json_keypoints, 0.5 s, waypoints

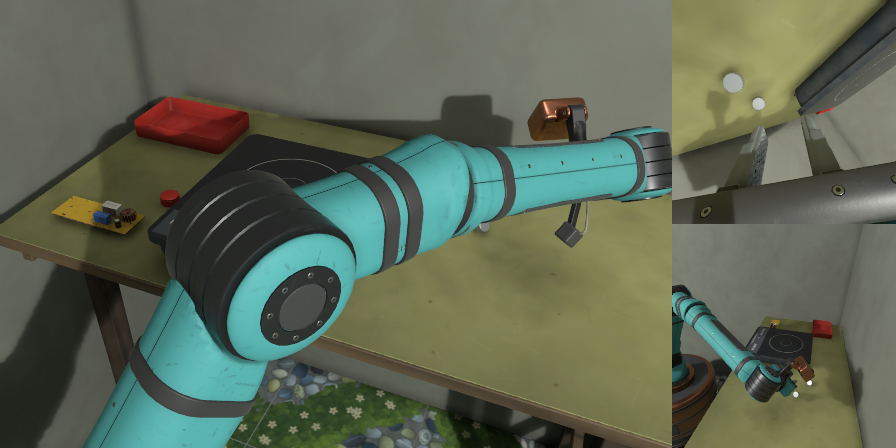R 930 44 100, -5 84 -55, -92 18 35, 36. Base. Camera 175 -365 639, 57 56 -59, 71 -70 1
{"arm": {"points": [935.9, -56.4, 165.7, 956.2, 39.0, 90.5, 904.7, 48.9, 109.9]}, "base": [0.0, 0.0, 0.000]}

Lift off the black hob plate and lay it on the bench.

{"arm": {"points": [889.2, -8.3, 140.3, 858.4, 90.9, 76.3, 841.8, 101.4, 115.7]}, "base": [0.2, 0.0, 0.000]}
